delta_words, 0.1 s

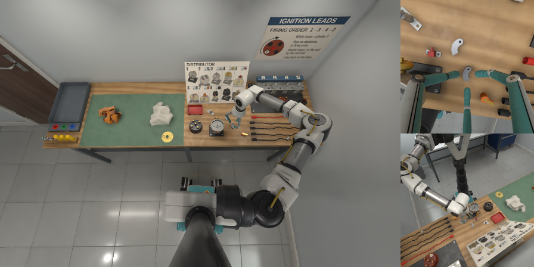R 228 1075 493, 0 100 -1, 94 -1 -33, 39, tips 0 -26 199, 22 13 199, -22 13 200. Base. Camera 1928, 0 93 36, 100 0 0

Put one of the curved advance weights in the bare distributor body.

R right 3 down 8 away 1 ccw 19 open 1t500500500i500501500m500501500 B500500500
